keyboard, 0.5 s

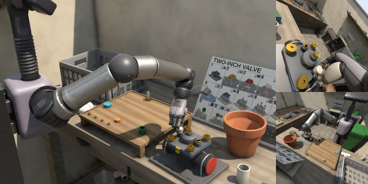R 127 632 1027, 0 100 1, -44 0 -90, 11, tips 13 23 105, 13 57 105, 6 37 62, -9 34 55. Base. Camera 768, -2 42 91, 100 4 0

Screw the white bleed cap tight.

> d1 e36 x11 thumb 2 11 -4 index 3 -12 -4 middle 0 0 -2 ring 0 0 -2
